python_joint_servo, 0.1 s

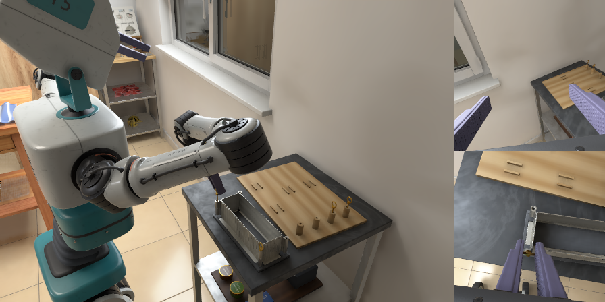R joints 126 45 -116 137 -93 74 96, 385 -175 121, 35 -4 -94, -12 -99 0, 19. L joints 98 82 -31 126 -71 80 25, 376 251 464, 78 -46 -42, -51 -86 -1, 128. Torso joints 392. Base. Camera -84 -820 719, 53 68 -50, 79 -61 0
right.servo_j([2.194, 0.789, -2.023, 2.388, -1.628, 1.300, 1.678])
right.gripper.move(0.019)
left.servo_j([1.718, 1.438, -0.545, 2.201, -1.235, 1.397, 0.442])
left.gripper.move(0.128)
torso.move(0.392)
base.move(0.000, 0.000, 0.000)

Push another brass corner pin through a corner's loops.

right.servo_j([2.164, 0.774, -2.075, 2.400, -1.703, 1.262, 1.718])
right.gripper.move(0.000)
left.servo_j([1.717, 1.439, -0.545, 2.203, -1.234, 1.395, 0.441])
